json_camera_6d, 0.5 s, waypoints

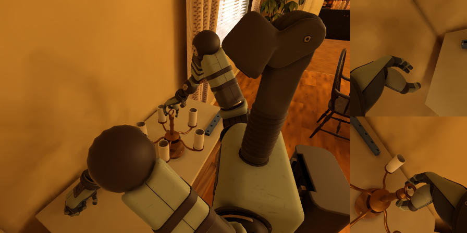R -20 -11 990, 3 81 59, -92 -21 32, 44, tips 13 11 104, 20 67 105, 5 68 105, -9 34 55. L -276 276 563, 2 80 59, 87 -30 38, 38, tips 13 -14 104, 20 -64 105, 5 -65 105, -8 -34 55. Base. Camera 1642, -2 -80 -60
{"right": {"position": [-0.020, -0.011, 0.990], "rotation": [-0.384, 0.552, -0.740, -0.923, -0.206, 0.325], "gripper": 0.044, "thumb": [0.013, 0.011, 0.104], "index": [0.020, 0.067, 0.105], "middle": [0.005, 0.068, 0.105], "ring": [-0.009, 0.034, 0.055]}, "left": {"position": [-0.276, 0.276, 0.563], "rotation": [-0.487, -0.511, 0.708, 0.873, -0.303, 0.382], "gripper": 0.038, "thumb": [0.013, -0.014, 0.104], "index": [0.020, -0.064, 0.105], "middle": [0.005, -0.065, 0.105], "ring": [-0.008, -0.034, 0.055]}, "base": [0.000, 0.000, 0.000]}

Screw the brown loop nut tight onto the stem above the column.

{"right": {"position": [-0.020, -0.011, 0.990], "rotation": [0.657, 0.437, -0.615, -0.754, 0.408, -0.516], "gripper": 0.045, "thumb": [0.013, 0.011, 0.104], "index": [0.020, 0.068, 0.105], "middle": [0.005, 0.068, 0.106], "ring": [-0.009, 0.034, 0.055]}, "left": {"position": [-0.275, 0.275, 0.564], "rotation": [-0.487, -0.511, 0.708, 0.873, -0.301, 0.383], "gripper": 0.038, "thumb": [0.012, -0.014, 0.104], "index": [0.020, -0.064, 0.105], "middle": [0.005, -0.064, 0.105], "ring": [-0.008, -0.034, 0.055]}, "base": [0.000, 0.000, 0.001]}
